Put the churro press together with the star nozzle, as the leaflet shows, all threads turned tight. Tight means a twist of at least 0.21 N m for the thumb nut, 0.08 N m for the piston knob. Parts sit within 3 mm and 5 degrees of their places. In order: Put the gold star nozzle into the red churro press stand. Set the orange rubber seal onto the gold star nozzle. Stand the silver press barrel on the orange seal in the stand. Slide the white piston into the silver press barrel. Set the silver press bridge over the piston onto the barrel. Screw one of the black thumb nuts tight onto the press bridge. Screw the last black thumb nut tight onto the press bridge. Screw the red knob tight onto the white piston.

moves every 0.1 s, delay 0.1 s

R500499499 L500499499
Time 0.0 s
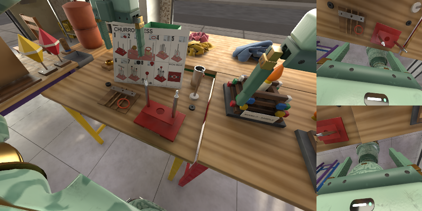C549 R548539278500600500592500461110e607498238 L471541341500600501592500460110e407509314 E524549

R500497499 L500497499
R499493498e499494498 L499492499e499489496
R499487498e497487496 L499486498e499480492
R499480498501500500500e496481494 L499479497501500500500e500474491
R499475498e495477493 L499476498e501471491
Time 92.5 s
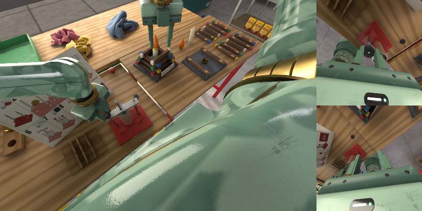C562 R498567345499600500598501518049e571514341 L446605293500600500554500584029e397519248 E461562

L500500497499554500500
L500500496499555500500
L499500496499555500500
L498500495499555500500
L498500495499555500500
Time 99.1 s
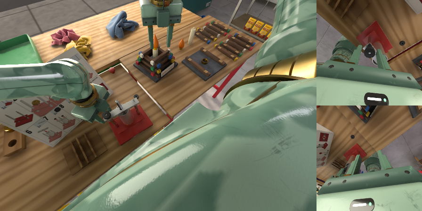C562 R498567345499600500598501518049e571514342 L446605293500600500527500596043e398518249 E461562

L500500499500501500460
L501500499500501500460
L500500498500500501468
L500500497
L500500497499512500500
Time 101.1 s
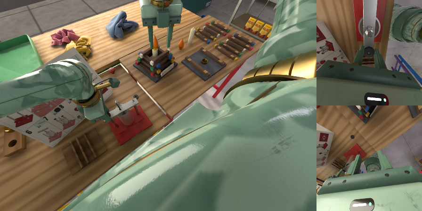C562 R498568345499600500598501518049e571514342 L447606293502600500511500401029e392542245 E461562

L492500497500554502500
L492500498500555502500e499516496
L492500499500555501500
L493500500501555501500
L493500501501554501500
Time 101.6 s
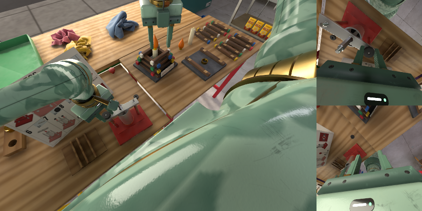C562 R498567345499600500598501518049e571514342 L447605292501600499423500436029e393550244 E461562

L494500501501554501500
L494500501501555500500
L495500502501555500500e503518496
L496500502501554500500e504519496
L497500502501554500500
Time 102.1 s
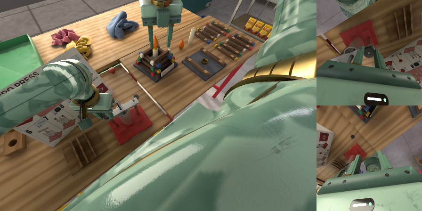C562 R498567345499600500598501518049e571514342 L447605292500600499402500518029e394557243 E461562

L497500502501555499500
L498500502501555499500
L499500501500543499500
L500500501500522500500
L500500500500507500500
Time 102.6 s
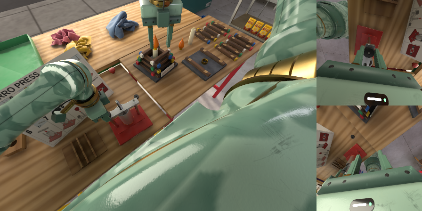C562 R498567345499600500598501518049e571514342 L446606293499600500450500587029e396563242 E461562

hold
hold
L500500500500500500514
hold
hold
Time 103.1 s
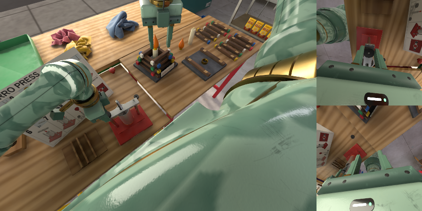C562 R498567345499600500598501518049e571514342 L446606293499600500451500587043e396563242 E461562

hold
L500500500500489500500
L500500500500468500500e497495500
L500500499500452500500
L500499499501446500500
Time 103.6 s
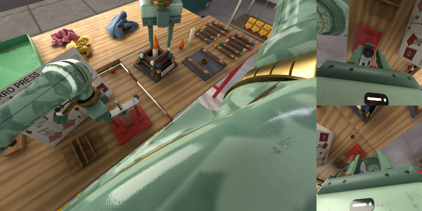C562 R498567345499600500598501518049e571514342 L446606293500600499421500562043e396561242 E461562

L500499500501446501500
L500499500500446500500
L500499500500446500500e497487502
L500499499500446500500
L500500499500446500500
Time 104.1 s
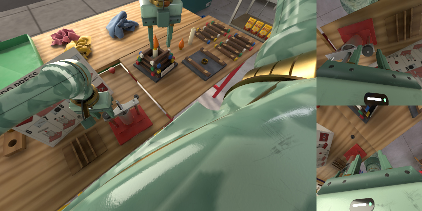C562 R498567345499600500598501518049e571514342 L446606293500600500405500469043e393553243 E461562

L500499500500446501500
L500499500500446501500
L500499499500446500500e499488502
L500500499500446500500
L500500499500446500500
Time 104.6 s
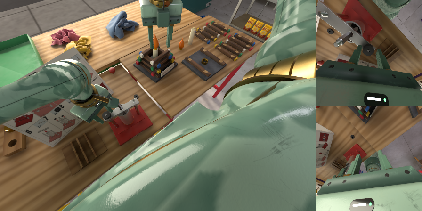C562 R498567345499600500598501518049e571514342 L446606293500600500474500404043e392545244 E461562

L500499500500446500500
L501499500500447500500
L500499500500447501500
L500499499500446501500
L500499499500446500500e501488502
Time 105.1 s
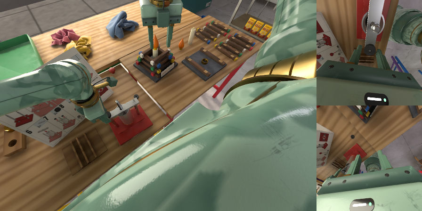C562 R498567345499600500598501518049e571514342 L446606293499600500572500431043e393536246 E461562

L500499500500446500500
L500500500500446500500
L500499500500446500500
L501499499500446500500
L500499499500446500500
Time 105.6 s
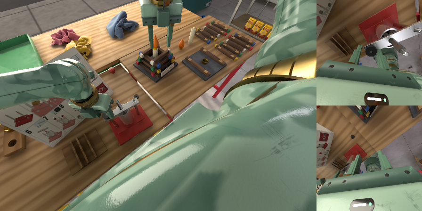C562 R498567345499600500598501518049e571514342 L446605293500600500599500512043e394528247 E461562

L500500499500446501500
L500500500500446501500e504487502
L500499500501446500500
L500499500501447500500
L500499499500458500500
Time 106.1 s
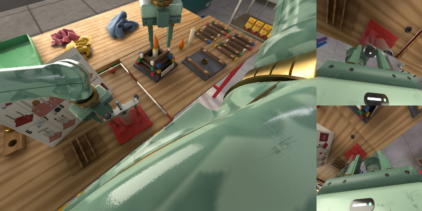C562 R498567345499600500598501518049e571514342 L446606293500600500545500589043e397521249 E461562

L500499499500479500500
L500500499500494500500
L500500500
L500500500500501500460
L501499500500501500460
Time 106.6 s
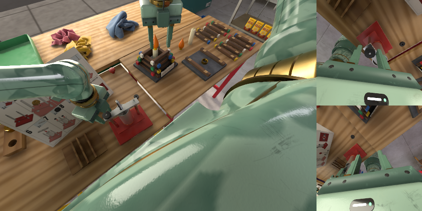C562 R498567345499600500598501518049e571514342 L446606293500600501527499596029e398519249 E461562

L500499497499500500471
hold
L500499497500512500500
L500499497500532500500
L500500497499547500500
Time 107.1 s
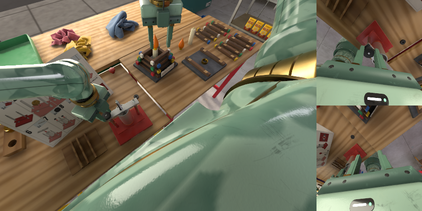C562 R498567345499600500598501518049e571514341 L446606293500600500546500589029e397521248 E461562

L500500496499553500500
L500500495499554500500
L499500495499553500500
L498500494499553500500
L498500494499554500500
